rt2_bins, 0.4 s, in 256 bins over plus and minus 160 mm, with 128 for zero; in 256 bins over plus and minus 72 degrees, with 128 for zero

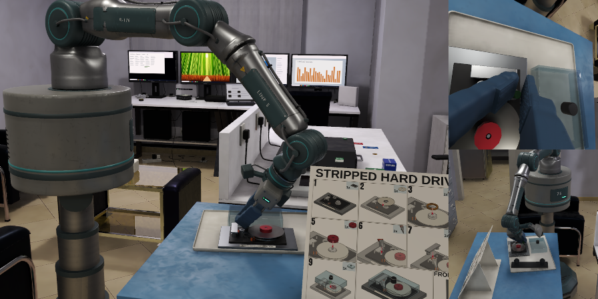R 378 -399 42, -36 51 -78, 58 78 25, 9. Base. Camera -5 -1391 450, 31 92 -22, 95 -32 1

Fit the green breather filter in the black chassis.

0 126 126 128 136 123 128 236 128 128 128
